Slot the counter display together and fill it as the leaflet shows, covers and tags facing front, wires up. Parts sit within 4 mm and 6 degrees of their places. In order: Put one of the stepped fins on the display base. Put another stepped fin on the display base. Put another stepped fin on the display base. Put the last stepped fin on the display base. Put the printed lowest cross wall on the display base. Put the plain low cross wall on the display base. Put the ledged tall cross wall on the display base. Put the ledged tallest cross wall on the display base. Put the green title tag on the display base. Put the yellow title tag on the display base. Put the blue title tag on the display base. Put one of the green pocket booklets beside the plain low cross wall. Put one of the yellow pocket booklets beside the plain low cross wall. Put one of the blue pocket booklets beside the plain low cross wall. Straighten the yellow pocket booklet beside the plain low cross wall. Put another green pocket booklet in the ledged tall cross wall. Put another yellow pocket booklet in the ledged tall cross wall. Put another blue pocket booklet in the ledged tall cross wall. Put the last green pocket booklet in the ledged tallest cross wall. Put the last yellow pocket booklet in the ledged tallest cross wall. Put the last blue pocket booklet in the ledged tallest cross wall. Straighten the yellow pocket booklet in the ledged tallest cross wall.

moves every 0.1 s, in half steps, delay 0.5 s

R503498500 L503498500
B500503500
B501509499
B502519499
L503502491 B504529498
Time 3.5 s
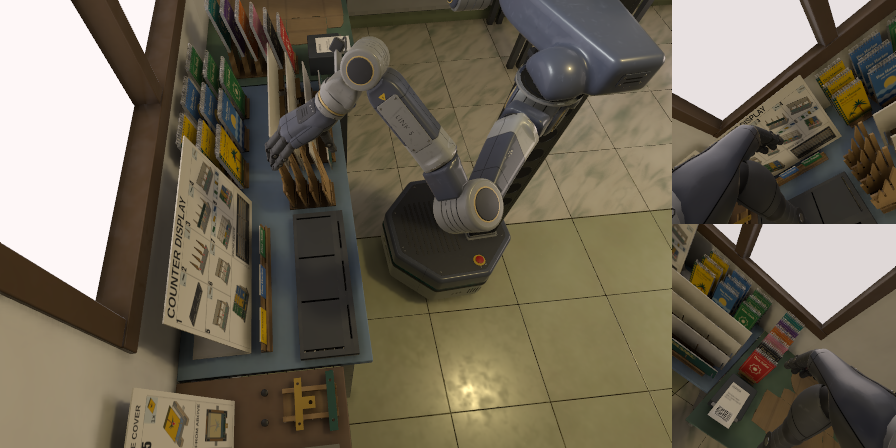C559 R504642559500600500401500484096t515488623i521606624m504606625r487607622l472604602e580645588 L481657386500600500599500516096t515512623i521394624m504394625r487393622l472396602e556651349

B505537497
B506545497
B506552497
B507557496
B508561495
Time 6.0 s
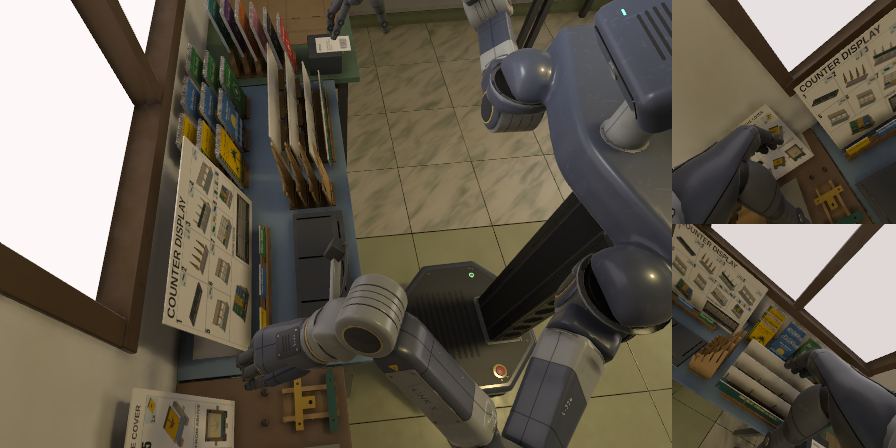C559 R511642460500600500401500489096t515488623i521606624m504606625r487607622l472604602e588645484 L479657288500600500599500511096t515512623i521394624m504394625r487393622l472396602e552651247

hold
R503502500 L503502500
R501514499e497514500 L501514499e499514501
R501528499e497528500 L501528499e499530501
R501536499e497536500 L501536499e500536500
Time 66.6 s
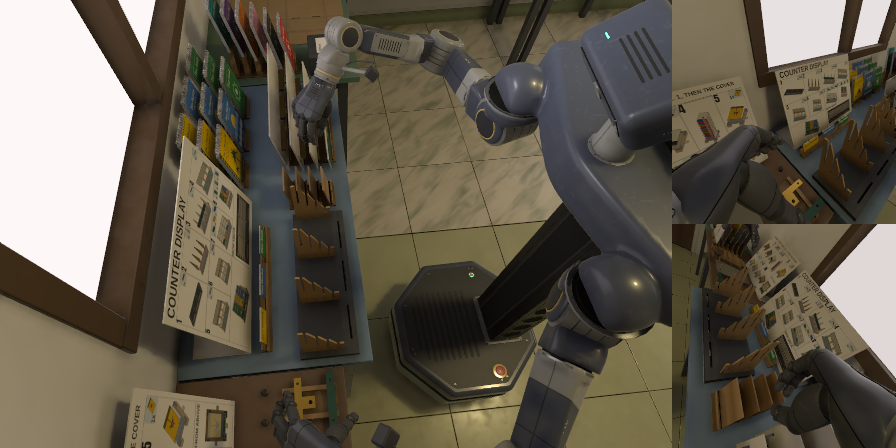C559 R485689426493599491438489422014t515532625i523561625m506562626r490540566l479539560e565673480 L490684270507583556597509476096t515512623i521394624m504394625r487393622l472396602e571692244

R513520568501534501500e548506502
R509530575500534500500
R506540580500534500500
R500550583500532500500
R495558584500528500500e520526491
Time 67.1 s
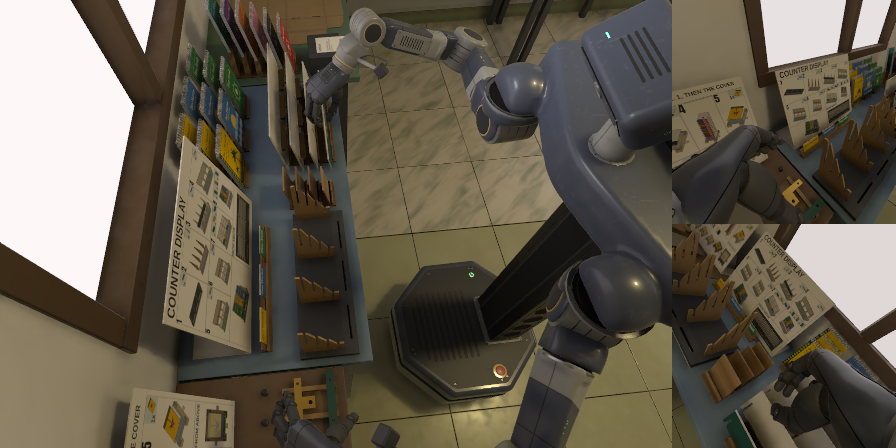C559 R490691442491599494415489448014t515532625i523561625m506562626r490540566l479539560e581674483 L490684270507583556597509476096t515512623i521394624m504394625r487393622l472396602e571692244

R489562581501522501500e511522491
R488564577503518500500e503524491
R487560560503514500500e497524492
R489552534500510500500e496522493
R495534514
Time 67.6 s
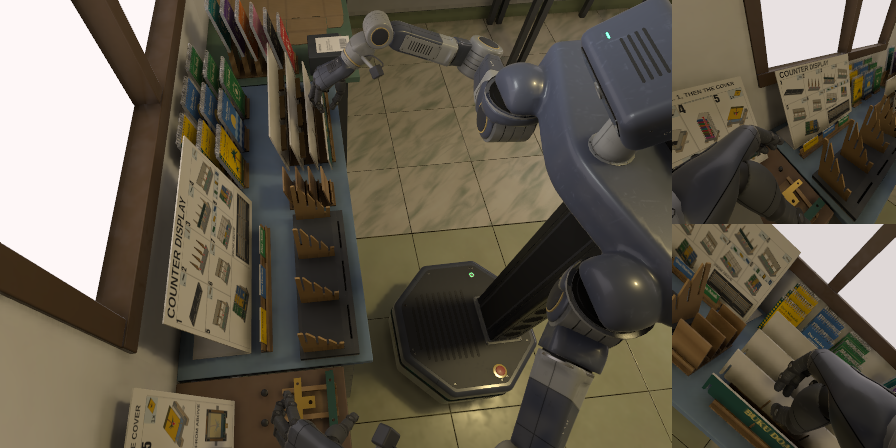C559 R490702464490599497403489477014t515532625i523561625m506562626r490540566l479539560e592679482 L490684270507583556597509476096t515512623i521394624m504394625r487393622l472396602e571692244

R499514504
R501500501501500501500
hold
hold
hold
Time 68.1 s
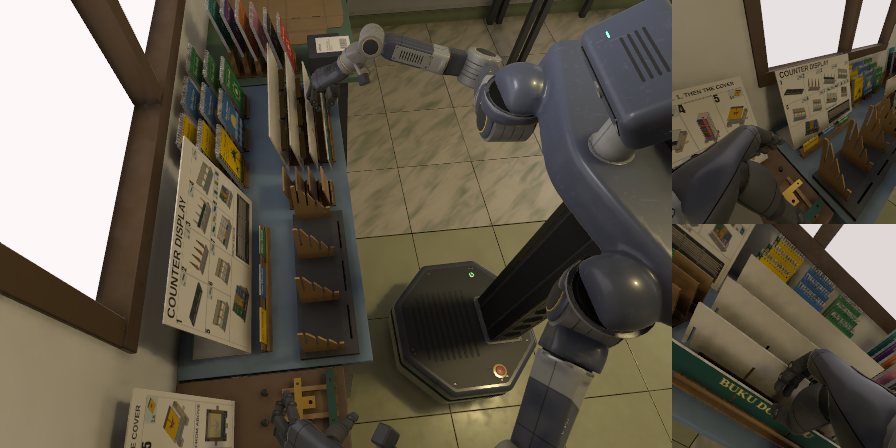C559 R487718479490599498401490490014t515532625i523561625m506562626r490540566l479539560e594686480 L490684270507583556597509476096t515512623i521394624m504394625r487393622l472396602e571692244

R501498499
R501498496
hold
R501498499
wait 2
R504510501
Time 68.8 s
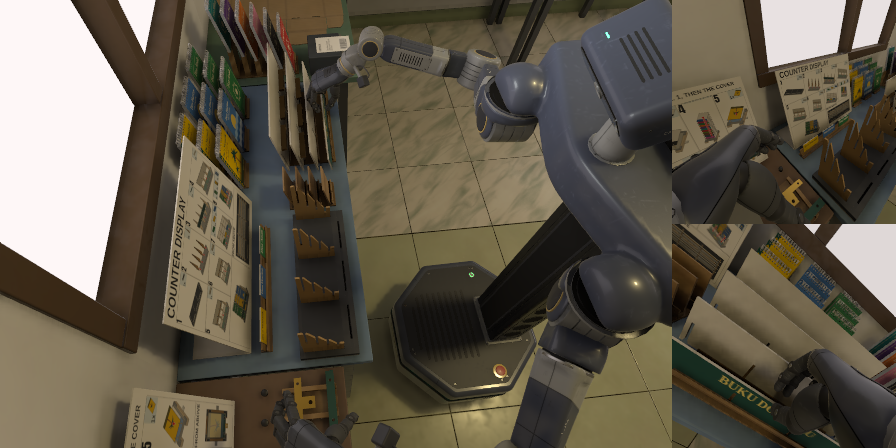C559 R487719479489599499401489490014t515532625i523561625m506562626r490540566l479539560e593687479 L490684270507583556597509476096t515512623i521394624m504394625r487393622l472396602e571692244

R504522501501500499500
R506524500
R506520500
R506512500
hold
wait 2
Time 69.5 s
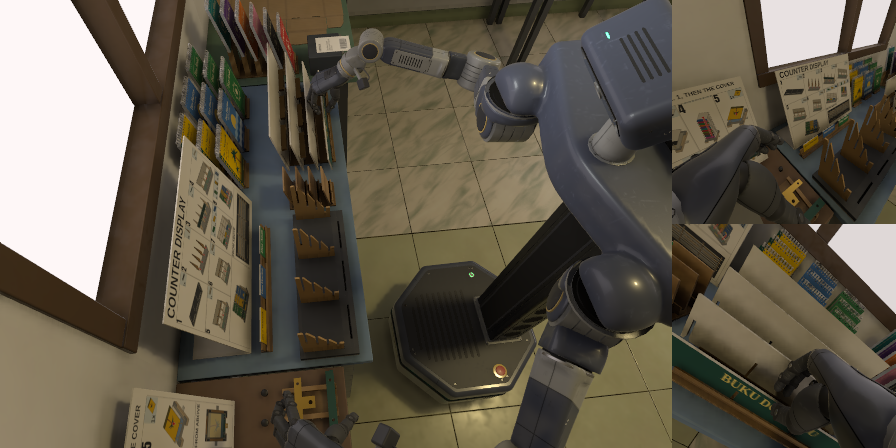C559 R487721479490599499401489490014t515532625i523561625m506562626r490540566l479539560e594688479 L490684270507583556597509476096t515512623i521394624m504394625r487393622l472396602e571692244

Rt500506500i500495500m500494500
hold
Rt500506500i500495500m500494500
Rt500505500i500494500m500494500
Rt500505500m500494500
Rt500504498i500498499m500497498
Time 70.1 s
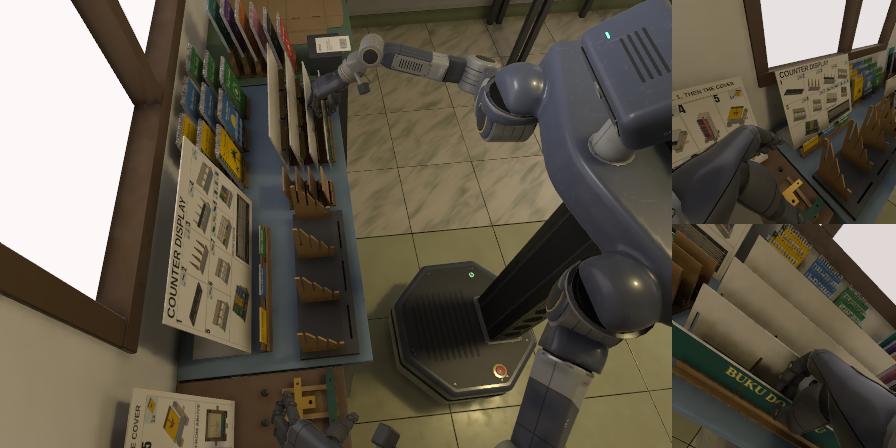C559 R488724479490600499401490490014t515532625i523561625m506562626r490540566l479539560e594690478 L490684270507583556597509476096t515512623i521394624m504394625r487393622l472396602e571692244

Rt501513495i499495497m500494496r500500498l500501498
Rt502520491i498492496m499491494r500500497l501500497
Rt502521491i497490496m499489494r500500497l501501497
Ri497489496m499488494r500500497l501501497
Rr500500497
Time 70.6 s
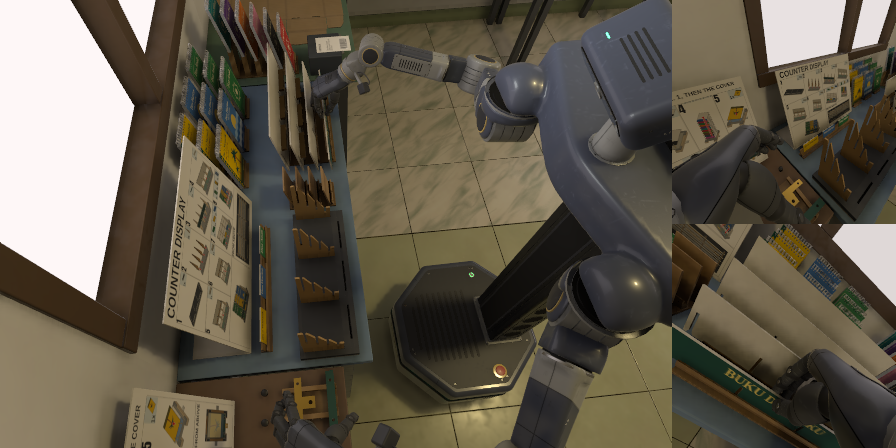C559 R487724479490599499401490490001t515538626i524554626m506555627r490540566l479539560e594689478 L490684270507583556597509476096t515512623i521394624m504394625r487393622l472396602e571692244

Rr500500497l500500498
Rr500500497l500500498
R506486500
R508464500498500496500m498488493r500501497l500501498
R511434500500500497500e498458517
R508408500500500506500e505458515
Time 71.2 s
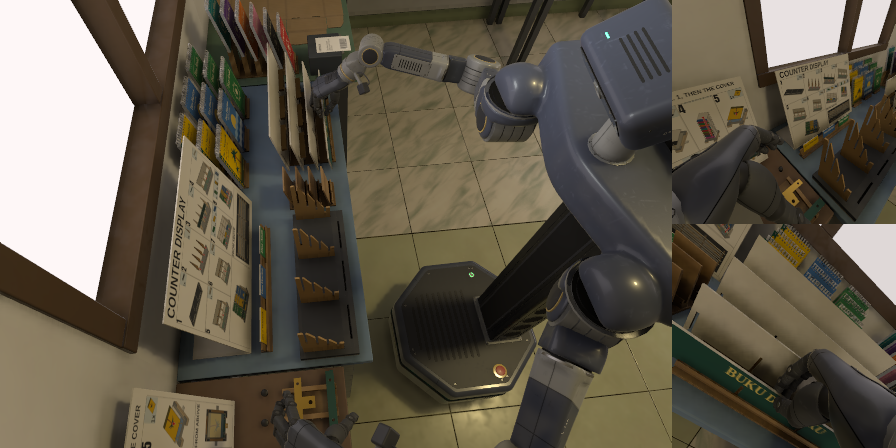C559 R487724479490599499401490490000t515541624i523555626m507555626r490540561l479540555e594690478 L490684270507583556597509476096t515512623i521394624m504394625r487393622l472396602e571692244

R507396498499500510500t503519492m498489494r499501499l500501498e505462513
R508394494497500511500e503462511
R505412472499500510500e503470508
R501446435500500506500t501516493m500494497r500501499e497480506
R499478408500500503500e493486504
